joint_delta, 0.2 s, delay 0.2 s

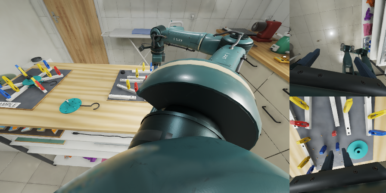R joints 85 111 -86 98 -89 89 -35, 250 -613 101, 1 -1 -100, 38 -93 1, 27. L joints 126 85 -111 136 -77 99 -129, 292 320 165, 0 0 -100, 0 -100 0, 110. Torso joints 407. Base. Head -65 45. Camera 63 -74 458, 30 -64 -70, -90 -43 0

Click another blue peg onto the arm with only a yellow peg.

R495502490498503488493500 B500500500
